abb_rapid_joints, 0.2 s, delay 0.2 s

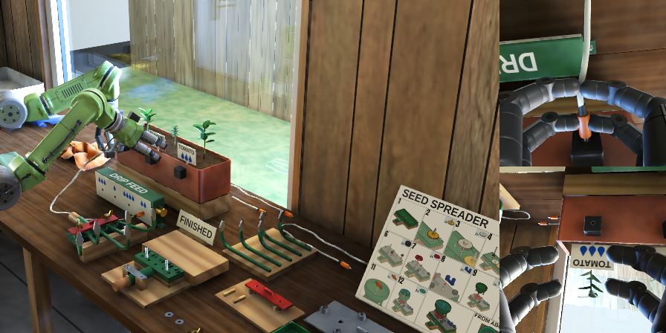R joints 9 -21 68 84 150 99 52, 603 -279 1057, 74 -11 -67, 6 99 -9, 41, tips 19 -29 131, 18 29 130, -18 29 131, -18 -29 131. L joints -18 48 12 50 122 145 44, 634 15 953, -3 0 -100, 10 99 0, 0, tips 18 5 129, 18 -10 132, -18 -9 129, -18 12 128. Torso joints 713. Base. Camera -454 -1777 1798, 63 66 -40, 73 -68 2
T_ROB_R: MoveAbsJ [8.9,-21.1,67.8,84.2,149.7,99.5,51.9], vmax, fine, tool0;
T_ROB_R: g_MoveTo 41.1;
T_ROB_R: Set_thumb [18.7,-28.5,130.8];
T_ROB_R: Set_index [18.4,28.6,130.5];
T_ROB_R: Set_middle [-18.4,28.7,130.7];
T_ROB_R: Set_ring [-18.4,-28.7,130.5];
T_ROB_L: MoveAbsJ [-18.1,48.0,12.2,49.9,122.4,145.2,44.4], vmax, fine, tool0;
T_ROB_L: g_MoveTo 0.0;
T_ROB_L: Set_thumb [18.2,4.6,128.6];
T_ROB_L: Set_index [18.4,-9.6,131.6];
T_ROB_L: Set_middle [-18.4,-8.8,128.8];
T_ROB_L: Set_ring [-18.4,12.2,128.0];
Set_torso [713.0];
Set_base [0.0,0.0,0.0];

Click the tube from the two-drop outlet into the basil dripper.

T_ROB_R: MoveAbsJ [8.9,-20.3,67.5,83.4,149.7,99.2,52.0], vmax, fine, tool0;
T_ROB_R: g_MoveTo 40.9;
T_ROB_R: Set_thumb [18.6,-29.1,130.9];
T_ROB_R: Set_index [18.4,28.7,130.5];
T_ROB_R: Set_middle [-18.4,28.6,130.7];
T_ROB_R: Set_ring [-18.4,-28.5,130.5];
T_ROB_L: MoveAbsJ [-17.5,54.4,6.7,45.7,127.6,138.3,49.1], vmax, fine, tool0;
T_ROB_L: Set_thumb [18.4,-15.4,111.6];
T_ROB_L: Set_index [18.4,23.5,99.5];
T_ROB_L: Set_middle [-18.4,22.6,101.5];
T_ROB_L: Set_ring [-18.4,-16.7,105.1];
Set_base [-0.1,0.0,0.0];
